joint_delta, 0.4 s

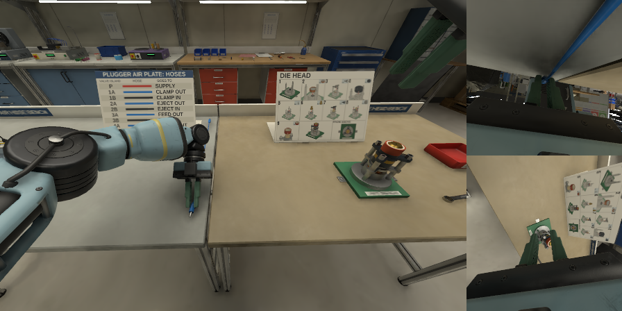R joints 160 49 -85 103 101 -108 -35, 477 -276 366, 40 -9 -91, 91 1 40, 23. L joints 122 10 -119 55 145 -111 40, 470 115 22, -82 -1 -57, 0 -100 1, 12. Torso joints 367. Base. Head -1 41. Camera 213 -1 426, 76 -1 -65, -1 -100 0

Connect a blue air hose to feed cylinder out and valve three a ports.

R501499501499500499500500 L556505510544497485474488 B500500500
